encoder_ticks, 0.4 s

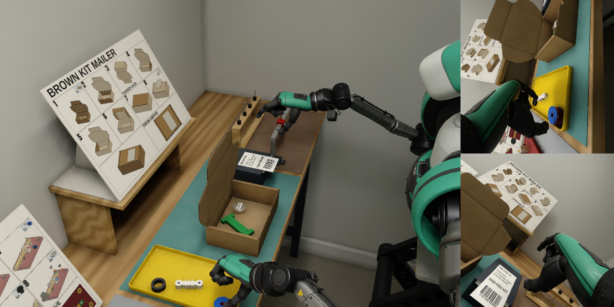R joints 5 41 2 130 32 -50 15, 520 -237 206, 57 13 -81, 79 20 58, 47, tips 15 4 125, 15 89 125, 6 44 74, -10 40 66, -22 39 60. L joints -13 71 -8 127 24 -33 7, 460 284 59, 49 24 -84, -70 68 -21, 35, tips 15 -12 124, 15 -81 125, 6 -44 74, -10 -40 66, -22 -39 60. Torso joints 304. Base. Camera 205 873 871, 31 -77 -56, -93 -38 1
2100,2511,2071,3522,2414,1482,2217,47,15,4,125,15,89,125,6,44,74,-10,40,66,-22,39,60,1902,2851,1960,3492,2320,1677,2130,35,15,-12,124,15,-81,125,6,-44,74,-10,-40,66,-22,-39,60,304,0,0,2048

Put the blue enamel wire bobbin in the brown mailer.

2100,2510,2071,3522,2413,1482,2217,47,15,4,125,15,89,125,6,44,75,-10,41,66,-21,39,60,1905,2832,1948,3485,2304,1673,2127,35,15,-12,124,15,-81,125,6,-44,74,-10,-40,65,-21,-39,60,304,0,0,2048
